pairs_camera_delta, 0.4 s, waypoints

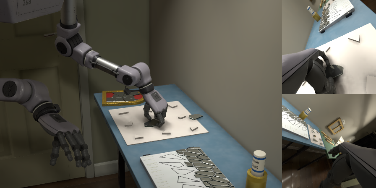R -195 183 1043, 8 100 -3, 85 -9 -51, 96, tips 15 -12 123, 26 105 124, 5 106 125, -16 106 122, -40 102 103. L 56 121 1610, -1 82 58, -72 -40 56, 21, tips 15 -21 109, 23 -71 109, 5 -44 74, -11 -40 66, -27 -37 59. Base. Camera 1539, -1 -92 -38

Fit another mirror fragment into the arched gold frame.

R: position x=+0 y=+0 z=+0 | L: position x=-1 y=-3 z=-2 grip=-15 thumb thumb_x=+0 thumb_y=-5 thumb_z=-1 index index_x=-1 index_y=+5 index_z=-1 middle middle_x=+0 middle_y=+0 middle_z=-4 ring ring_x=+0 ring_y=-1 ring_z=-2 little little_x=+0 little_y=-1 little_z=-2 | base forward=+0 left=+0 turn_left=+0.0
